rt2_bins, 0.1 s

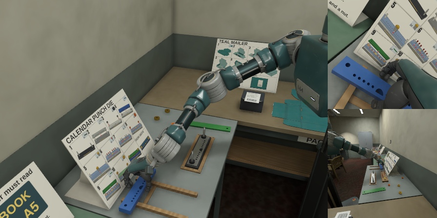R 672 -4 837, 1 1 -100, 88 -47 0, 57, tips 15 11 124, 23 84 126, 6 82 125, -10 40 66, -21 39 59. Base. Camera 676 831 1632, -10 -87 -49, -99 12 0

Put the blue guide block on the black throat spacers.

0 128 128 127 128 128 128 126 128 129 128 128 126 128 128 127 128 128 128 128 128 128 128 128 128 128
